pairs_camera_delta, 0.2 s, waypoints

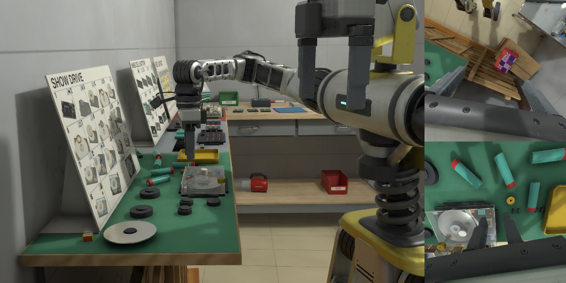R -59 29 1112, 2 98 22, -16 -21 96, 30. L 154 -62 557, 1 98 22, 27 21 -94, 110. Base. Camera 1348, -2 -98 -22

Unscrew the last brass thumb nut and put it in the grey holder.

R: position x=+25 y=+10 z=-46 rotation rx=+0.4 ry=+22.1 rz=+4.9 | L: position x=+0 y=+0 z=+0 | base forward=+0 left=+0 turn_left=+0.0
